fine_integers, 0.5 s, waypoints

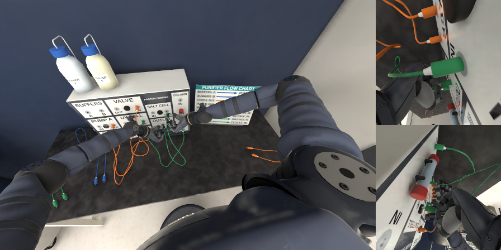R 561 -115 267, 67 73 10, -7 20 -98, 0, tips 17 35 107, 20 52 108, 7 44 65, -10 43 57, -22 41 52. L 584 -110 148, 17 -96 -22, 8 -21 98, 0, tips 17 -37 105, 22 -53 107, 6 -45 62, -10 -42 56, -22 -42 51. Base. Head -26 52. Camera 111 -32 764, 56 -27 -78, -44 -90 0
56100,-11548,26691,-13269,6671,-4542,0,1665,3548,10666,1953,5155,10829,672,4411,6480,-982,4258,5705,-2152,4106,5191,58434,-11024,14840,17811,1905,948,0,1697,-3730,10456,2215,-5281,10699,624,-4527,6248,-1037,-4220,5589,-2185,-4178,5123,0,0,0,-4510,8990

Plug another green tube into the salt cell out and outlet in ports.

56590,-11614,26383,-13278,6717,-4502,0,1769,3998,10456,2012,4733,10604,674,4411,6492,-989,4263,5699,-2160,4182,5171,58280,-10553,15026,17734,1882,1144,0,1855,-4341,10233,2090,-4494,10310,626,-4530,6241,-1059,-4246,5554,-2112,-4088,5204,54,0,-2,-4506,8990
